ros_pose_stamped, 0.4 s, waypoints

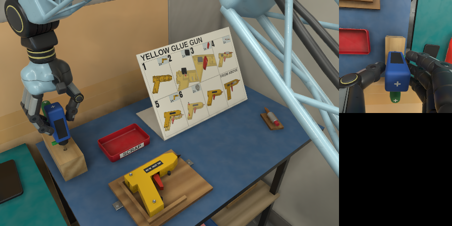R 886 57 938, 1 6 -100, 9 99 6, 42, tips 0 -34 176, 30 31 178, 0 32 178, -30 31 178. Camera 233 230 1407, 59 -53 -60, -67 -74 -1
pose: {position: {x: 0.8859, y: 0.0574, z: 0.9376}, orientation: {x: 0.047, y: 0.998, z: 0.030, w: 0.003}}
gripper: {position: 0.0420}
thumb: {thumb_x: 0.0000, thumb_y: -0.0336, thumb_z: 0.1762}
index: {index_x: 0.0303, index_y: 0.0305, index_z: 0.1781}
middle: {middle_x: 0.0000, middle_y: 0.0317, middle_z: 0.1783}
ring: {ring_x: -0.0303, ring_y: 0.0305, ring_z: 0.1781}

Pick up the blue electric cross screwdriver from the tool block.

pose: {position: {x: 0.8852, y: 0.0568, z: 0.9384}, orientation: {x: 0.047, y: 0.998, z: 0.030, w: 0.003}}
gripper: {position: 0.0244}
thumb: {thumb_x: 0.0000, thumb_y: -0.0240, thumb_z: 0.1750}
index: {index_x: 0.0303, index_y: 0.0238, index_z: 0.1772}
middle: {middle_x: 0.0000, middle_y: 0.0244, middle_z: 0.1772}
ring: {ring_x: -0.0303, ring_y: 0.0232, ring_z: 0.1773}
